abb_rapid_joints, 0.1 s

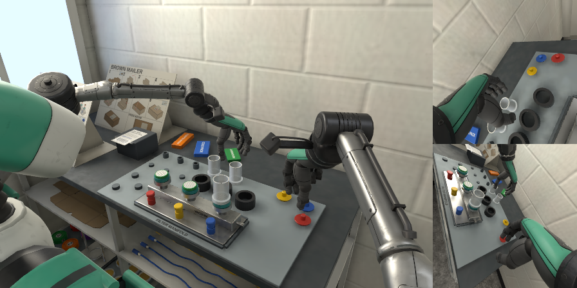R joints 132 74 -103 108 109 -68 -7, 493 -259 185, 1 0 -100, 75 66 0, 34, tips 15 22 124, 24 71 126, 6 72 125, -10 40 66, -22 39 60. L joints 124 18 -111 72 101 -51 27, 641 -6 138, 0 0 -100, -88 47 0, 54, tips 15 -12 125, 21 -80 125, 4 -81 126, -12 -81 122, -27 -83 109. Torso joints 219. Base. Camera -6 -434 564, 71 54 -45, 59 -80 -2
T_ROB_R: MoveAbsJ [131.9,74.1,-103.2,107.9,108.6,-68.0,-7.4], vmax, fine, tool0;
T_ROB_R: g_MoveTo 33.9;
T_ROB_R: Set_thumb [15.3,22.3,124.3];
T_ROB_R: Set_index [23.5,71.0,125.6];
T_ROB_R: Set_middle [6.1,71.5,124.9];
T_ROB_R: Set_ring [-9.7,39.9,66.2];
T_ROB_R: Set_little [-21.6,38.8,59.8];
T_ROB_L: MoveAbsJ [123.7,17.8,-111.5,71.9,101.0,-51.5,26.5], vmax, fine, tool0;
T_ROB_L: g_MoveTo 53.6;
T_ROB_L: Set_thumb [15.2,-12.3,124.6];
T_ROB_L: Set_index [21.5,-80.4,125.3];
T_ROB_L: Set_middle [4.0,-81.4,125.7];
T_ROB_L: Set_ring [-12.2,-80.9,121.9];
T_ROB_L: Set_little [-27.4,-83.3,109.5];
Set_torso [219.4];
Set_base [0.0,0.0,0.0];

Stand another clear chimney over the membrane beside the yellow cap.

T_ROB_R: MoveAbsJ [132.0,74.2,-103.1,107.9,108.7,-68.2,-7.3], vmax, fine, tool0;
T_ROB_R: g_MoveTo 33.7;
T_ROB_R: Set_thumb [15.3,22.5,124.2];
T_ROB_R: Set_index [23.6,70.6,125.2];
T_ROB_R: Set_middle [6.0,71.2,124.8];
T_ROB_R: Set_ring [-9.6,39.9,65.8];
T_ROB_R: Set_little [-21.3,39.2,59.5];
T_ROB_L: MoveAbsJ [118.6,15.6,-111.1,62.6,102.2,-49.7,19.2], vmax, fine, tool0;
T_ROB_L: g_MoveTo 54.1;
T_ROB_L: Set_thumb [15.2,-12.4,124.7];
T_ROB_L: Set_index [21.4,-80.6,125.3];
T_ROB_L: Set_middle [4.1,-81.5,125.7];
T_ROB_L: Set_ring [-12.2,-81.1,121.9];
T_ROB_L: Set_little [-27.3,-83.3,109.5];
Set_base [-0.2,0.0,0.0];
